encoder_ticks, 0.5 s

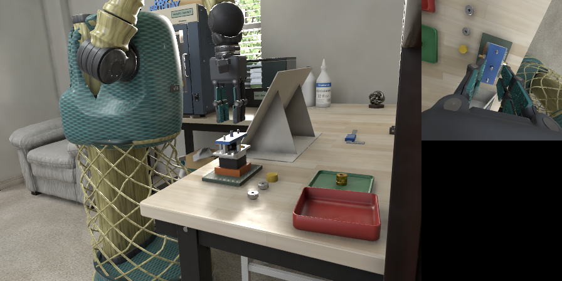R joints 155 -14 -16 129 -144 35 -128, 559 -278 926, 0 0 -100, -100 4 0, 34. Torso joints 544. Camera 902 -1020 1054, -47 85 -23, 88 47 -6
3809,1885,1863,3519,413,2441,591,34,544

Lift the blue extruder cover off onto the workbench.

3776,1904,1876,3523,429,2395,578,52,544
